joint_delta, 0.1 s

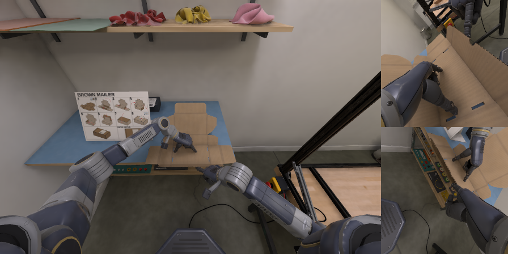R joints 70 35 -110 123 23 -80 22, 339 -94 831, -13 -9 -99, 84 51 -16, 0, tips 24 84 87, 26 145 96, 5 40 64, -10 37 59, -21 37 54. L joints 22 60 -77 58 91 -65 -65, 537 28 814, 1 0 -100, 0 100 0, 74, tips 15 13 123, 15 -108 123, 6 -44 74, -10 -40 66, -21 -39 60. Torso joints 576. Base. Head 0 45. Camera 112 -1 1440, 71 0 -71, 0 -100 0

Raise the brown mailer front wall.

R328502701458560385499500t500500500i497506491m500500500r500501500l500500500 L498493498491500503491498t500498501i501497500m500501500r500500499l500500500 B500500500 E499500
